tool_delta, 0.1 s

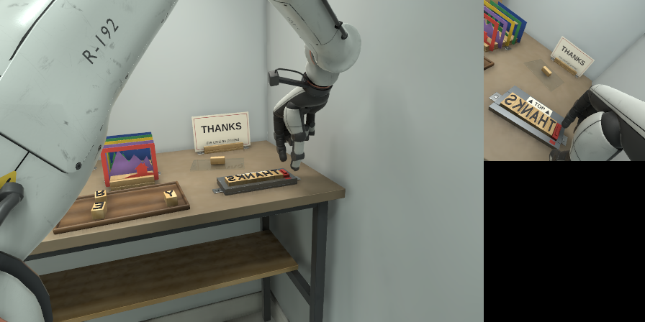R 107 253 785, -2 100 -1, -28 0 96, 28, tips 21 33 176, 21 102 178, 9 62 105, -14 57 94, -30 56 85. Camera 1125, -1 31 95, 100 4 0

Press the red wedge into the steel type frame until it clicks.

R500500499500500500502t500496500i500502500m500500500r500500500l500500500
